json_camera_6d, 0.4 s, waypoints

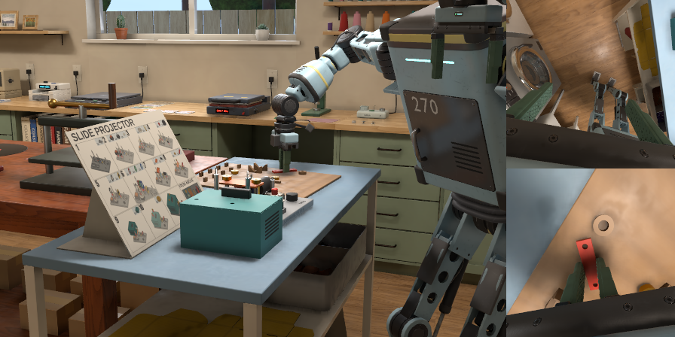R 104 -2 2103, 0 98 22, 37 20 -91, 19. L 382 -171 1157, 0 98 22, -56 -18 81, 110. Base. Camera 1282, 0 -98 -22
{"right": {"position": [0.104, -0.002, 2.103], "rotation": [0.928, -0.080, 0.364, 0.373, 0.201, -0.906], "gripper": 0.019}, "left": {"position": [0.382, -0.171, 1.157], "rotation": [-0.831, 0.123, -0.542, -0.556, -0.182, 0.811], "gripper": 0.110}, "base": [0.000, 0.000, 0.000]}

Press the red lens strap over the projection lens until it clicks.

{"right": {"position": [0.091, -0.026, 2.039], "rotation": [0.971, -0.050, 0.235, 0.240, 0.210, -0.948], "gripper": 0.000}, "left": {"position": [0.382, -0.171, 1.157], "rotation": [-0.829, 0.125, -0.545, -0.559, -0.176, 0.811], "gripper": 0.110}, "base": [0.000, 0.000, 0.000]}
